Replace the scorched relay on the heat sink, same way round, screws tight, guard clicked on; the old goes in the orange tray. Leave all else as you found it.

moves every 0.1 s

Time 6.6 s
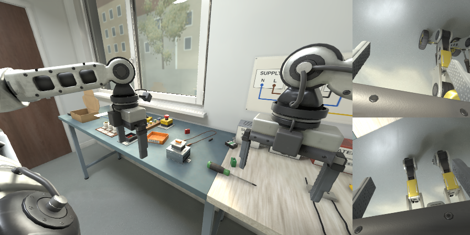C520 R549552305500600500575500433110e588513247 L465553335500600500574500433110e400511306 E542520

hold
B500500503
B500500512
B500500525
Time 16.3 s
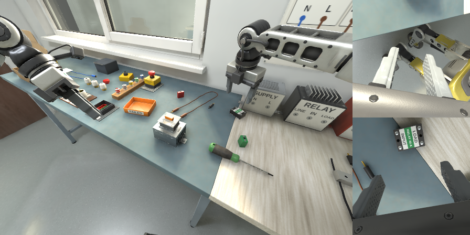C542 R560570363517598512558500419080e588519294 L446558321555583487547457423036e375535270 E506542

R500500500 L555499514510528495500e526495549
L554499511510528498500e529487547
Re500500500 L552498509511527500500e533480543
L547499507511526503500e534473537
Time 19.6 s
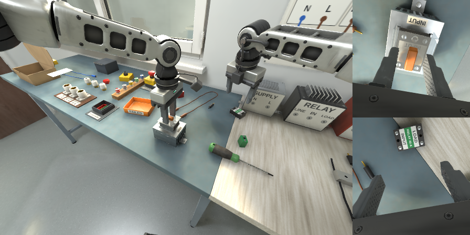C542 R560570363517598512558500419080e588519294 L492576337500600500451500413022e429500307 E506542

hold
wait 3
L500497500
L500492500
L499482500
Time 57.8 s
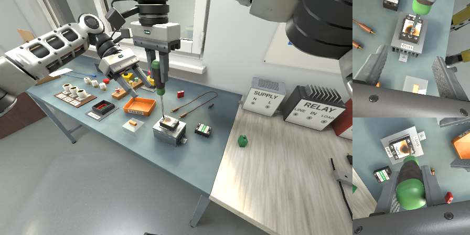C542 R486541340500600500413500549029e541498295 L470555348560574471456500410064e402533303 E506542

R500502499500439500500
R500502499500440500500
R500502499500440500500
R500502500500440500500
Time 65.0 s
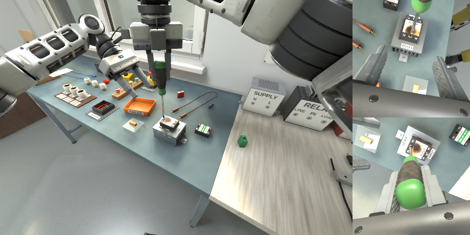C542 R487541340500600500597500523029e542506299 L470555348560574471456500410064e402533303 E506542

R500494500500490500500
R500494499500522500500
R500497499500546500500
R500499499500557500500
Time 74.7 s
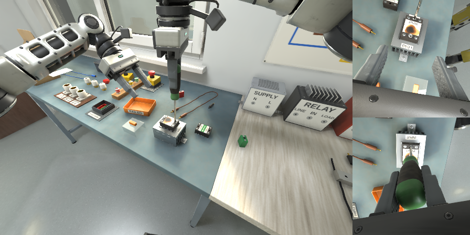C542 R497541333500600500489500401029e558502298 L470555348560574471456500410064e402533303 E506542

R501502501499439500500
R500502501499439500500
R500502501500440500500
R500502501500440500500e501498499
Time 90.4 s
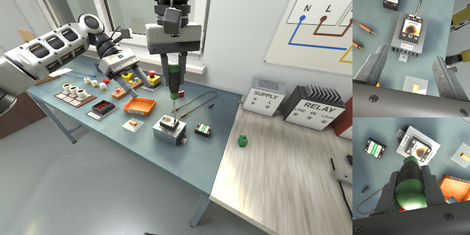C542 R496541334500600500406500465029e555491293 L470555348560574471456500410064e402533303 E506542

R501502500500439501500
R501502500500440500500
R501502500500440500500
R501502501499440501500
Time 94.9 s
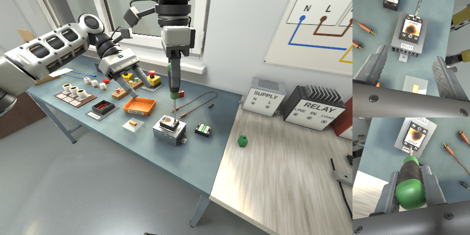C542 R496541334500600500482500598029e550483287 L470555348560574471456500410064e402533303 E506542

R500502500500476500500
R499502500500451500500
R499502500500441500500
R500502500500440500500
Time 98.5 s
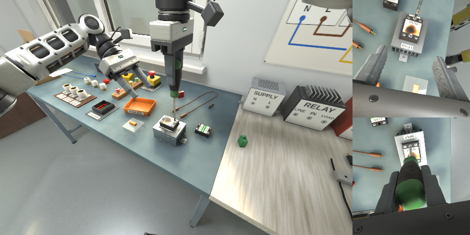C542 R497539333500600500446500416029e556494294 L470555347560574471456500410064e402533303 E506542

R499500500500559500500
R499500501500559500500
R499500501500559500500
R499499501501559500500e494488493
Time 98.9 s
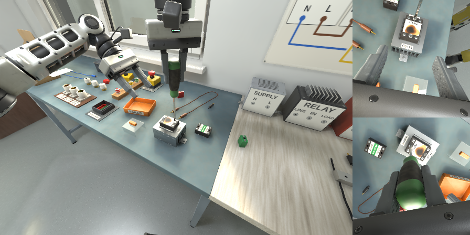C542 R496539334500600500401500487029e555491292 L470555347560574471456500410064e402533303 E506542

R499499501500559500500
R499499501500560500500
R500500501500560500500
R501500501500559500500
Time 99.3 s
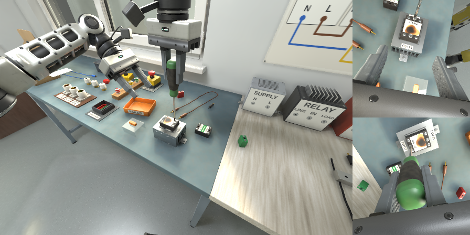C542 R496539334500600500427500568029e553487289 L470555347560574471456500410064e402533303 E506542

R501500501500559500500
R501500501500555500500
R501501501500535500500e494493494
R500502500500513500500
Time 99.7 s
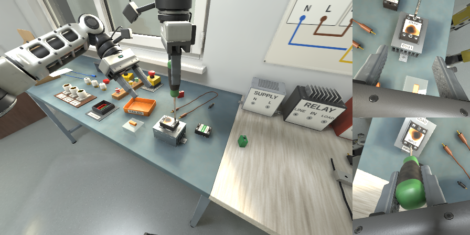C542 R496539335500600500482500598029e551483287 L470555347560574471456500410064e402533303 E506542

R500505500
R500506500
R500504500
R500502500
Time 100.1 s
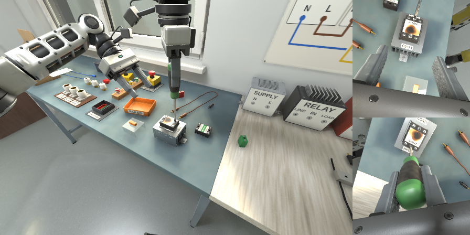C542 R496540335500600500482500598029e550483287 L470555348560574471456500410064e402533303 E506542

hold
hold
R499502500500477500500
R499502500500454500500
R499502500500445500500
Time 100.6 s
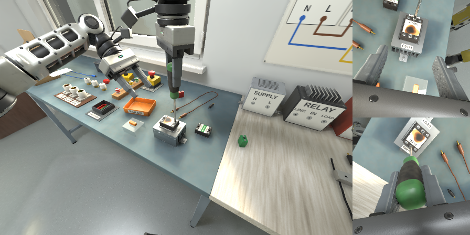C542 R496540334500600500452500588029e551485288 L470555348560574471456500410064e402533303 E506542

R500502499500444500500
R500502499500443500500
R500502500500443500500
R500502500500443500500
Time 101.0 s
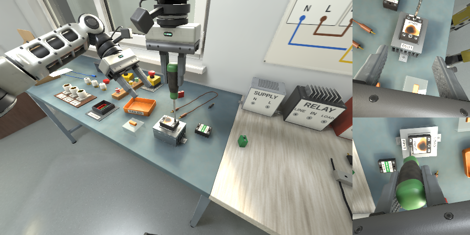C542 R496540334501600500403500525029e554489291 L470555348560574471456500410064e402533303 E506542

R501502500500443501500
R501502500500443501500e506507505
R501502500500443500500
R500502500500443500500
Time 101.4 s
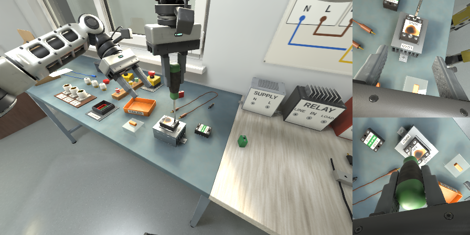C542 R496541334500600500416500446029e556493293 L470555348560574471456500410064e402533303 E506542

R501502500500443500500
R501501500500443501500
R501501500500443501500
R501501501500444500500
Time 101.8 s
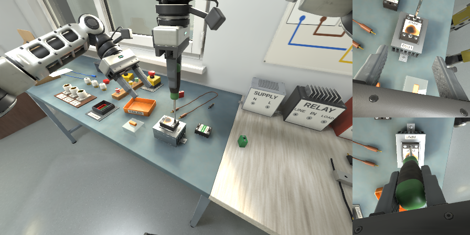C542 R497540333500600500483500401029e557497296 L470555347560574471456500410064e402533303 E506542

R501501501500444500500
R501501501499443500500
R501501501499443500500e500506503
R501501501500444500500
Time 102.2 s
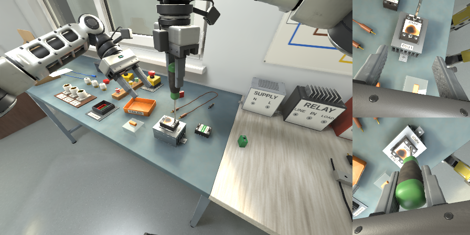C542 R497541334500600500561500421029e558500297 L470555347560574471456500410064e402533303 E506542

R500501501500444500500
R500501501500444500500
R500499501500448500500
R500494501500467500500
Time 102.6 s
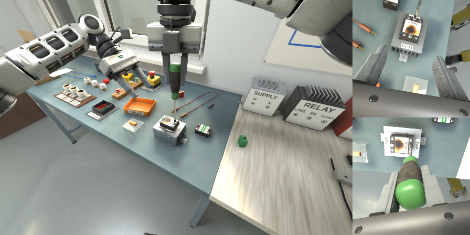C542 R497540334500600500599500490029e558503298 L470555347560574471456500410064e402533303 E506542

R500488501
R499490500500498500500
hold
hold
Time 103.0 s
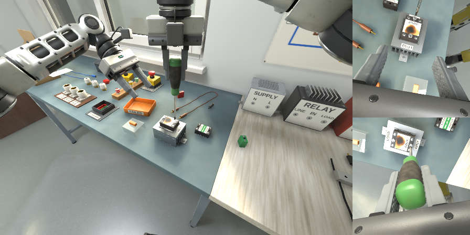C542 R497537334500600500600500501029e556502298 L470555347560574471456500410064e402533303 E506542

hold
R501494500e499493497 L504503498503502503460
R503487499e499488495 L509506495506503507460
R513482498e508485492 L517511491511506513463
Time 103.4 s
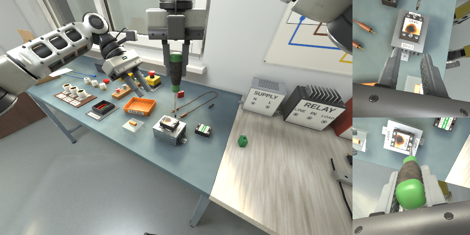C542 R498534334500600500600500501029e556499297 L473557346554580474453502412024e403532303 E506542

R526482496e520482490 L523515488515508518500
R543488494e538485487 L528517487516510521500
R555495492e550494486 L529517486516511523500
R561500491e554502485 L527517486515511523500
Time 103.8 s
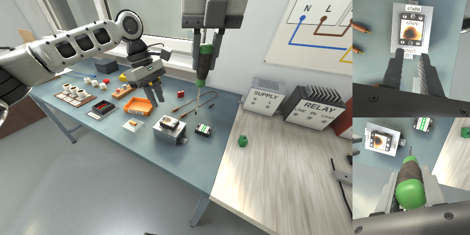C542 R517529331500600501600500500029e571494292 L485564340522597489439505421022e411527308 E506542

R561500491e551500480 L525515487513511521500
R561499491e547498475 L518511491510508516500
R561499491e544502474 L511506494506505511500
R561500491e541508474 L505503497503502505500
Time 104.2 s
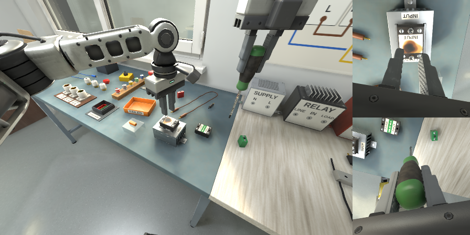C542 R544530328499600500600501500029e593495282 L491568337500600500430500428022e423523312 E506542

R561501491e538509473
R559500491e532505471
R555499491e526504473
R542499493e518505480
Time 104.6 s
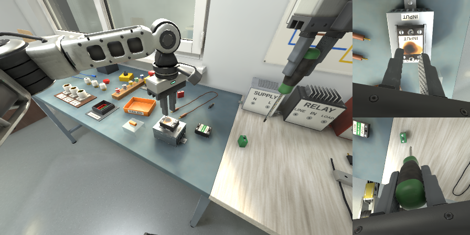C542 R568530324499600500600501500029e607498270 L492569337500600500430500428022e424522312 E506542

R526500496
R512500499
hold
hold
hold
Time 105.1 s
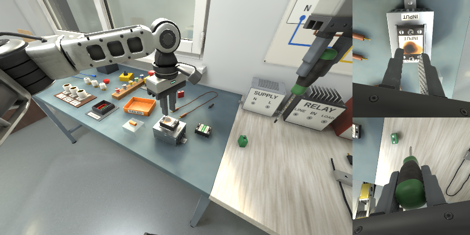C542 R573530323500600500600500500029e610499266 L492568337500600500430500428022e424522312 E506542

hold
hold
R499499500
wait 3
L496502502
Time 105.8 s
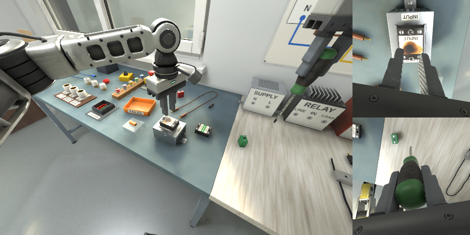C542 R573530323500600500600500500029e610499267 L491568337500600500430500428022e424522312 E506542

L492505505
L488511507
L488516507
L492518504
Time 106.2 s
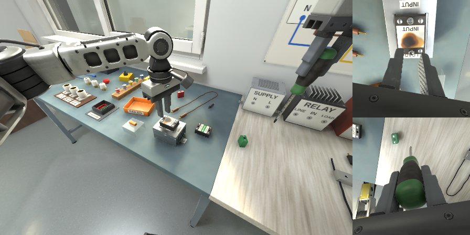C542 R573529323500600500600500500029e610499267 L487574340500600500431500428022e421525312 E506542

L497517502e498505500
L500513501e500501500
L500508500e500501500
Le500501500
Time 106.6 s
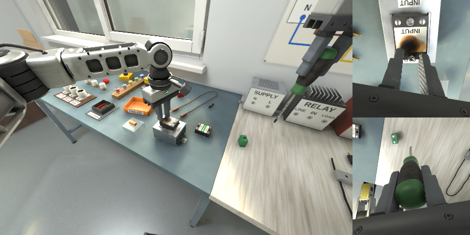C542 R573529323500600500600500500029e610499266 L486578340500600500430500428022e420526311 E506542

L500500500
hold
L500500500500500500478
hold
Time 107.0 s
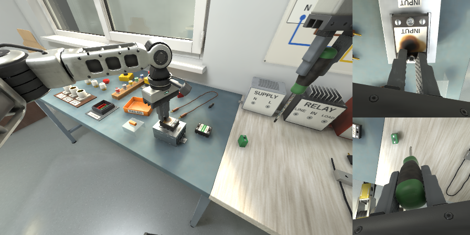C542 R573529323500600500600500500029e610499267 L486578340500600500430500428008e420526311 E506542

hold
hold
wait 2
L500500500500487500500
L500499500500473500500
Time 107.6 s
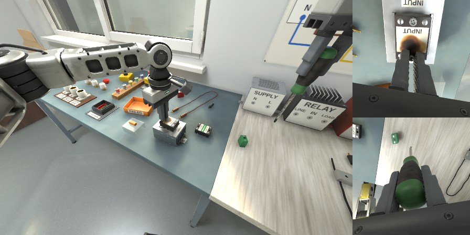C542 R573529323500600500600500500029e610499267 L486578340500600500440500420008e420526311 E506542

L500497500499465500500
L500495500499466500500
L500491500500478500500
L501486500
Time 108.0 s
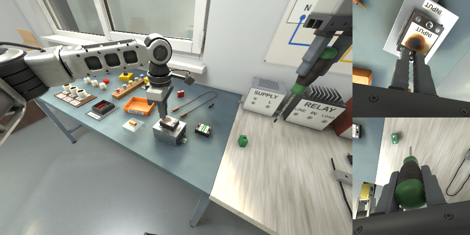C542 R573529323500600500600500500029e610499267 L486575340500600500476500403008e420525311 E506542

L506478500
L514473500
L531478500
L546488501e545489508
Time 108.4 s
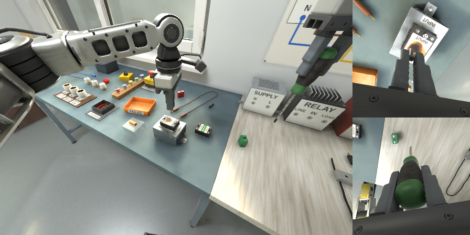C542 R573529323500600500600500500029e610499267 L496566340500600500475500403008e427521313 E506542

L558496501e555492506
L562499501e560495502
L561504501
L557510501
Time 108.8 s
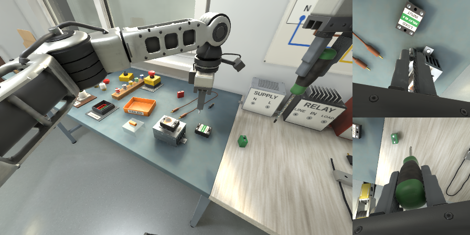C542 R573530323500600500600500500029e610499267 L521567340500600500475500403008e452519314 E506542

L546523500
L533532501
L518530501
L507520501
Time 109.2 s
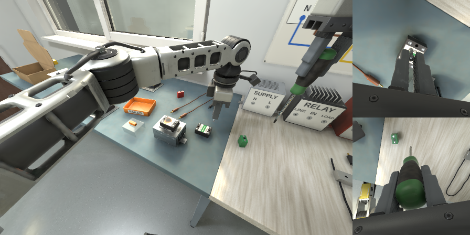C542 R573530323500600500600500500029e610499266 L534578341500600500475500403008e468525311 E506542

L501509500
L500503500
hold
hold
L493502502
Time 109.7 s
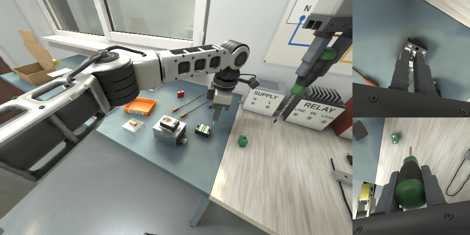C542 R573530323500600500600500500029e610499267 L534579341500600500475500403008e468527311 E506542

L484504504
L473508506e473500508
L468510507
L475510506
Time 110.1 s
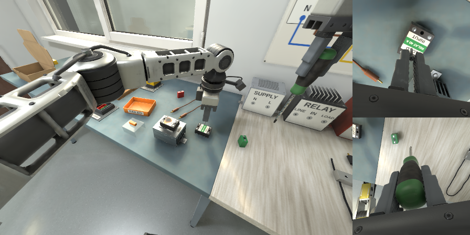C542 R573530323500600500600500500029e610499266 L524582343500600500475500403008e457527314 E506542

L486509503
L495508501
L498507500
L500506500
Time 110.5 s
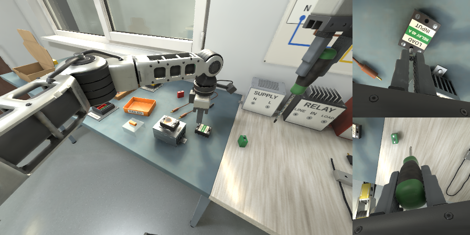C542 R573530323500600500600500500029e610499267 L520586344500600500475500403008e454529315 E506542

L500506500
L501504500
hold
L500500500
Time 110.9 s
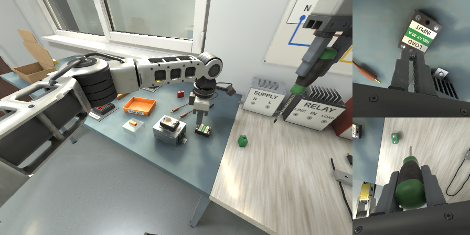C542 R573530323500600500600500500029e610499267 L520588344500600500475500403008e454530315 E506542

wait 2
L500504500
L500509500
L500511500
L500510500500500500514
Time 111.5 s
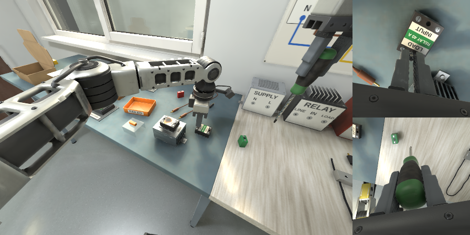C542 R573530323500600500600500500029e610499267 L520591344500600500475500403008e454532315 E506542

hold
L500502500
hold
L500499500
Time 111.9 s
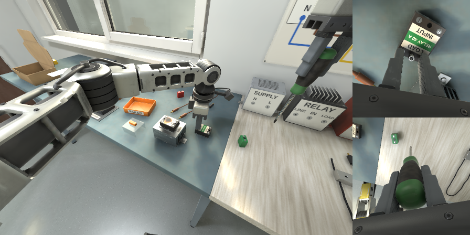C542 R573530323500600500600500500029e610499267 L520592344500600500475500403022e454533315 E506542

L500494500
L499487499
L495474498500505500500
L489464496500510500500e487479501
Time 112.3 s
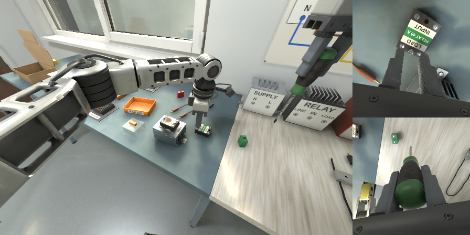C542 R573530323500600500600500500029e610499266 L519586343500600500473500404022e453530315 E506542

L479460491500517500500
L469463487500523500500
L461473485500525500500
L458483484500523501500
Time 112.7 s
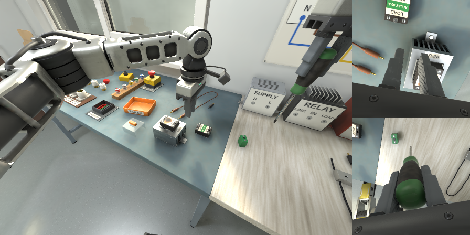C542 R573530323500600500600500500029e610499267 L507571339501600501445501416022e439522315 E506542

L466491486499518501500
L477495490499512500500
L489499495
hold
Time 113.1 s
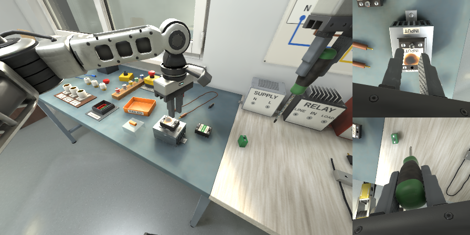C542 R573530323500600500600500500029e610499267 L497568334501600500431501428022e428522313 E506542

L500501500500500501500
hold
L500501500
L500505500
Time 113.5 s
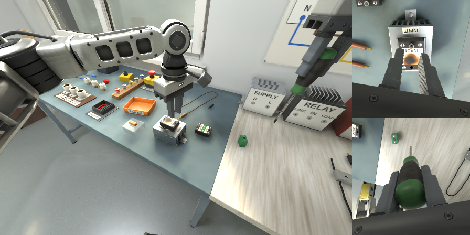C542 R573530323500600500600500500029e610499267 L497569334500600500430500428022e428522313 E506542

L501511500e499502500
L501518500
L500522500
L500518499
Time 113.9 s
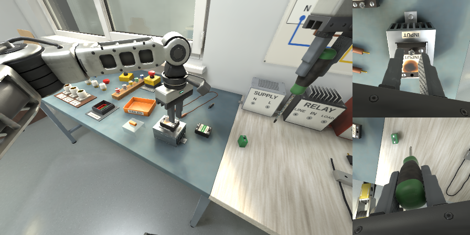C542 R573530323500600500600500500029e610499267 L497576334500600500430500428022e428525314 E506542

L500511500
L500505500
hold
hold
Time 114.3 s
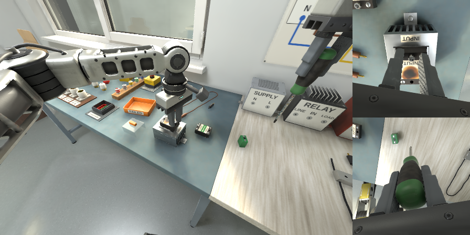C542 R573530323500600500600500500029e610499267 L497579334500600500430500428022e428526314 E506542

L500499500500500500478
hold
hold
hold
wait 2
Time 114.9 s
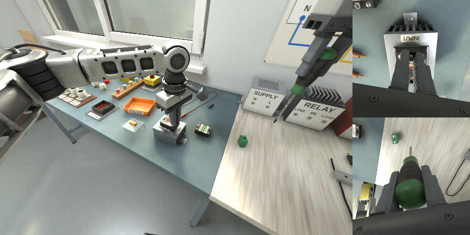C542 R573530323500600500600500500029e610499267 L497578334500600500430500428008e428526314 E506542

L500500500500487500500
L500499500500473500500
L500498500500465500500
L500495500500466500500e501495500
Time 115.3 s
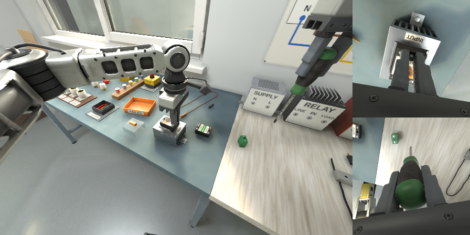C542 R573530323500600500600500500029e610499267 L497578334500600500463500407008e428526314 E506542

L500491500500478500500e499491499
L501485500
L506477501
L515473501
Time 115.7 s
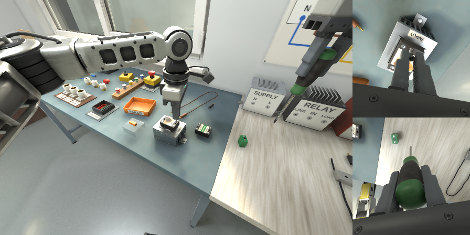C542 R573530323500600500600500500029e610499266 L499570334500600500476500403008e429522313 E506542

L532479503
L548489504
L557500506
L557509506e557501495
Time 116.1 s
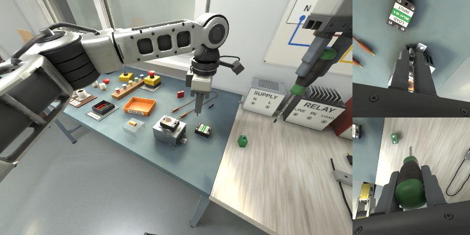C542 R573530323500600500600500500029e610499267 L519567336499600499475499403008e448520314 E506542

L547522505
L534531504
L519530502
L508521501
